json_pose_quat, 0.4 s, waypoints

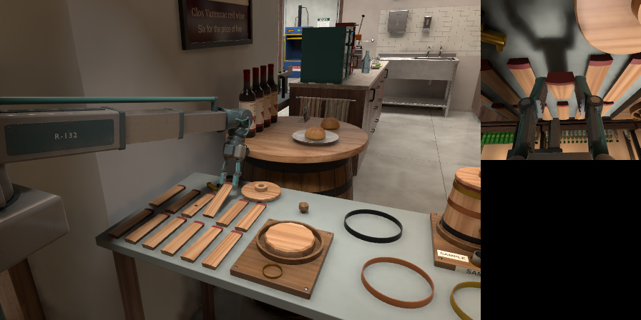R 709 -205 68, -43 0 -90, -1 -100 0, 36. Base. Camera -225 -718 557, 84 42 -36, 44 -90 -2
{"arm": {"position": [0.709, -0.205, 0.068], "rotation": [0.001, -0.976, 0.004, 0.218], "gripper": 0.036}, "base": [0.000, 0.000, 0.000]}

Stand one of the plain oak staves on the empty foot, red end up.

{"arm": {"position": [0.648, -0.205, 0.141], "rotation": [0.001, -0.976, 0.005, 0.219], "gripper": 0.035}}
